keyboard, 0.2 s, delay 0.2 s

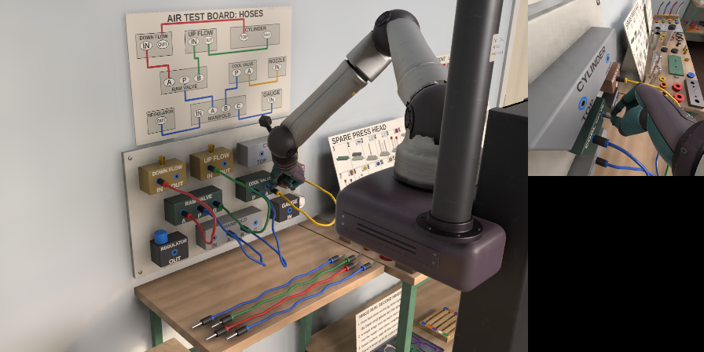R 30 546 1392, -46 80 38, 75 13 64, 0, tips 12 42 122, 17 53 124, 7 45 63, -10 42 56, -21 41 51. Base. Camera 1604, 0 35 94, 100 0 0

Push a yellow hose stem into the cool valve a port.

> a1 f1 w1 thumb -2 -17 9 index -3 15 11 middle 0 0 5 ring 0 -1 5 little 0 -2 5
